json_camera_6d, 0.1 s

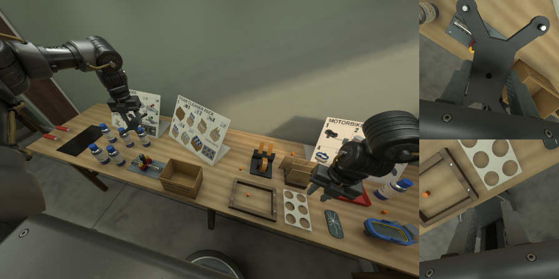R 371 191 489, 1 70 71, 83 40 -39, 31. L -350 -81 655, 0 70 71, 100 -7 7, 44. Base. Camera 725, 0 -70 -71
{"right": {"position": [0.371, 0.191, 0.489], "rotation": [0.557, -0.595, 0.579, 0.830, 0.395, -0.393], "gripper": 0.031}, "left": {"position": [-0.350, -0.081, 0.655], "rotation": [-0.100, -0.708, 0.699, 0.995, -0.073, 0.068], "gripper": 0.044}, "base": [0.000, 0.000, 0.000]}

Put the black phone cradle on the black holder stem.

{"right": {"position": [0.371, 0.191, 0.489], "rotation": [0.558, -0.596, 0.578, 0.830, 0.395, -0.393], "gripper": 0.031}, "left": {"position": [-0.351, -0.077, 0.658], "rotation": [-0.121, -0.706, 0.698, 0.993, -0.088, 0.083], "gripper": 0.034}, "base": [0.000, 0.000, 0.000]}
